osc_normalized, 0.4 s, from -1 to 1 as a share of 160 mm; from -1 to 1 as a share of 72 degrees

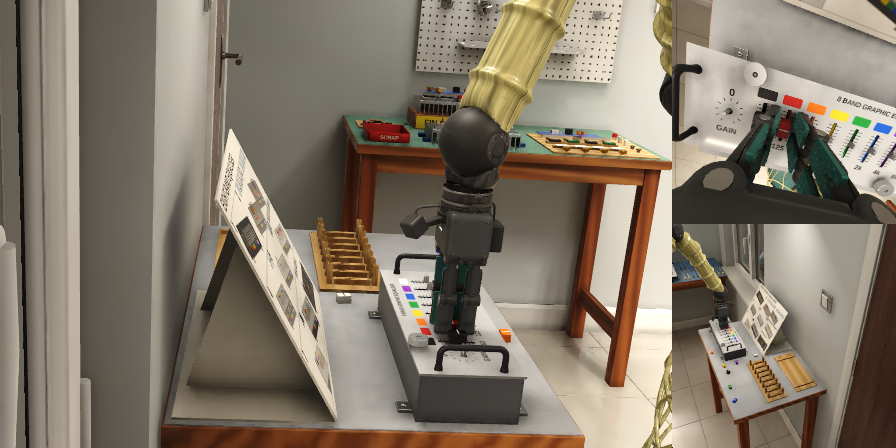R 697 -376 82, 0 0 -100, -81 -59 0, 20. Camera 1751 53 517, -83 -48 -28, -52 85 7

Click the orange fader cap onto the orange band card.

[-0.024, 0.004, 0.101, 0.000, 0.000, 0.028, 0.63]
